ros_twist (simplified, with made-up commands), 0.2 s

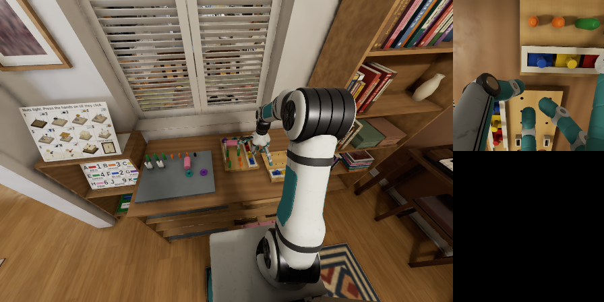R 574 -84 163, 1 -2 -100, 61 -79 2, 26, tips 0 -21 147, 113 -37 129, 12 17 146, -12 16 146, -113 -37 129. Base. Head -8 48. Camera 20 175 814, 66 -9 -74, -14 -99 0

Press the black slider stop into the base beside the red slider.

twist: {linear: {x: 0.083, y: 0.224, z: 0.000}, angular: {x: 0.00, y: 0.01, z: 0.57}}
gripper: {position: 0.025}
thumb: {thumb_x: 0.000, thumb_y: 0.000, thumb_z: 0.000}
index: {index_x: 0.000, index_y: 0.000, index_z: 0.000}
middle: {middle_x: 0.000, middle_y: 0.000, middle_z: 0.000}
ring: {ring_x: 0.000, ring_y: 0.000, ring_z: 0.000}
little: {little_x: 0.000, little_y: 0.000, little_z: 0.000}
cmd_vel: {linear: {x: 0.000, y: 0.000}, angular: {z: 0.00}}
head: {pan: 0.00, tilt: 0.00}
